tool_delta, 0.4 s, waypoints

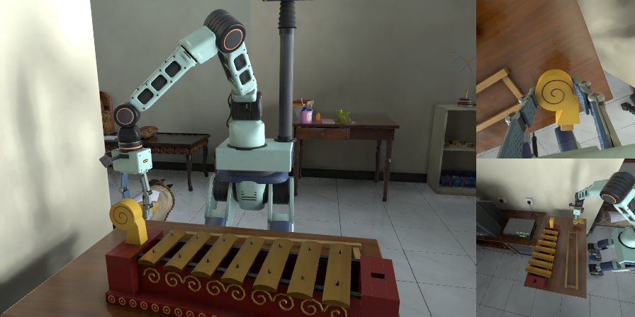R -302 394 1011, 2 100 2, -91 0 43, 62. Base. Camera 1202, 0 23 97, 100 1 0

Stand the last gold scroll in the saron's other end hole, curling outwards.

R523368439502532492485 B500500500
